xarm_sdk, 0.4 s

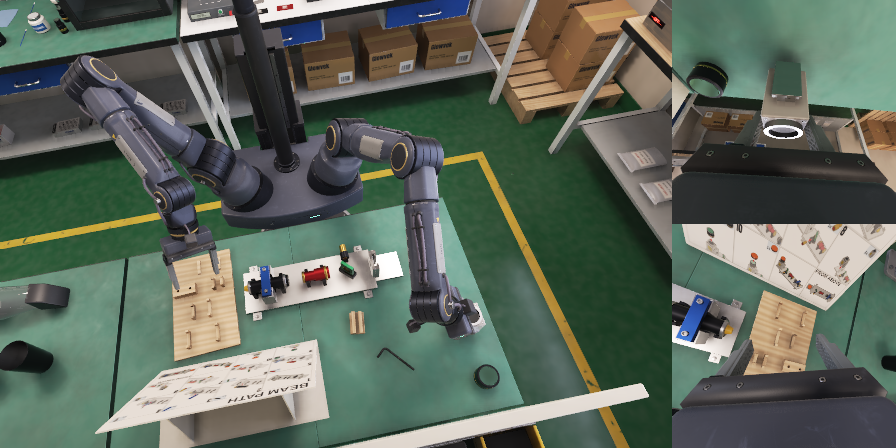R 392 -260 174, 54 -10 -84, 37 -87 34, 90. L 610 389 99, -1 57 -82, -100 -2 1, 58. Base. Camera 820 74 1049, -50 4 -87, 18 98 -6
right.set_servo_cartesian([392.3, -259.7, 174.4, 158.0, -25.4, 32.7])
right.set_gripper_position(698)
left.set_servo_cartesian([609.6, 388.9, 99.2, 179.6, 34.7, -89.2])
left.set_gripper_position(447)
base.move(0.0, 0.0, 0.0)

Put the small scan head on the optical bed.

right.set_servo_cartesian([391.8, -259.9, 174.5, 158.0, -25.5, 32.7])
left.set_servo_cartesian([556.8, 350.1, 137.3, 179.8, 34.8, -89.0])
left.set_gripper_position(369)
base.move(-0.1, 0.1, 0.0)
